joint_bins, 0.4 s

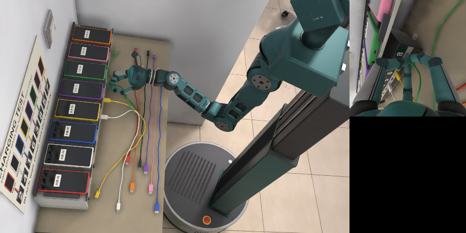R joints 5 -2 106 78 -27 108, 582 64 69, 77 33 -54, -51 -19 -84, 6, tips 0 -4 146, 13 8 151, -14 8 151. Torso joints 663. Base. Camera 205 733 1228, 7 -49 -87, -89 -41 17

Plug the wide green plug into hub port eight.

127 130 125 127 129 128 0 128 128 128 128 128 128 128 128 128 128 128 128 128
